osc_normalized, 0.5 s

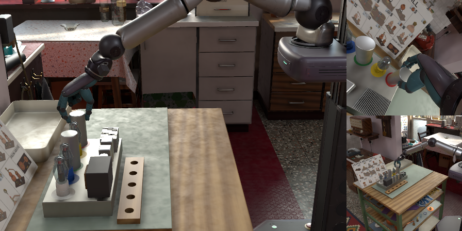R 796 212 150, 1 1 -100, 99 14 1, 37, tips 13 21 124, 24 73 125, 6 73 125, -10 43 56, -22 42 51. Base. Camera 510 1524 703, 0 -92 -39, -100 0 -1

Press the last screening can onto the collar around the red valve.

[-0.011, -0.003, -0.070, 0.000, 0.000, 0.000, 0.53, 0.006, 0.001, -0.001, 0.000, 0.000, 0.000, 0.000, 0.000, 0.000, 0.000, 0.000, 0.000, 0.000, 0.000, 0.000, 0.000, 0.000, 0.000]
